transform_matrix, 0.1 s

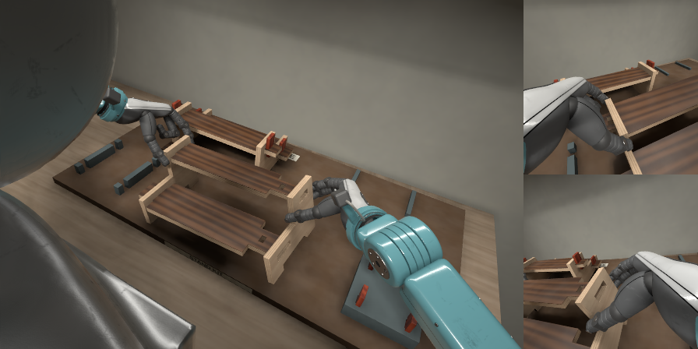R 491 -109 128, 6 81 -58, 100 -7 1, 67, tips 15 -5 125, 21 77 125, 4 77 125. L 487 184 122, 0 -61 -80, -100 0 0, 46, tips 16 -4 125, 16 -84 125, 7 -45 62. Camera 67 -211 547, 69 32 -65, 48 -87 8
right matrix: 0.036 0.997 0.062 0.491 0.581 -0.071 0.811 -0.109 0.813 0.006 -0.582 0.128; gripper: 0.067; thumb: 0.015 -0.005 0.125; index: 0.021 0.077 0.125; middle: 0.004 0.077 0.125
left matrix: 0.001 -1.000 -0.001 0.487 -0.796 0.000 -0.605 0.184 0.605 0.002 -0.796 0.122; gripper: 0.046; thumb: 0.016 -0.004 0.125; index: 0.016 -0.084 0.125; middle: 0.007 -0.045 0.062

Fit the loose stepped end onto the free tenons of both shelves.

right matrix: 0.041 0.997 0.069 0.491 0.581 -0.080 0.810 -0.106 0.813 0.006 -0.582 0.127; gripper: 0.052; thumb: 0.016 0.027 0.126; index: 0.020 0.055 0.120; middle: 0.004 0.065 0.122
left matrix: 0.006 -1.000 -0.006 0.486 -0.800 -0.001 -0.600 0.186 0.600 0.009 -0.800 0.115; gripper: 0.031; thumb: 0.014 -0.034 0.122; index: 0.018 -0.056 0.120
